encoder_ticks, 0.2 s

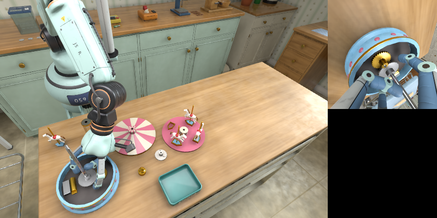R joints -10 30 99 -49 40 106, 549 -17 31, 26 -42 -87, 45 -74 50, 65, tips 0 29 102, 40 24 147, -41 23 147. Torso joints 225. Base. Camera 842 59 548, -62 33 -71, 45 89 3
1935,2389,3172,1494,2505,3255,65,0,29,102,40,24,147,-41,23,147,225,0,0,2048

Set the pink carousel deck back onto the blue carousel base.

1934,2381,3171,1501,2511,3246,65,0,28,102,40,24,147,-41,24,147,225,0,0,2048
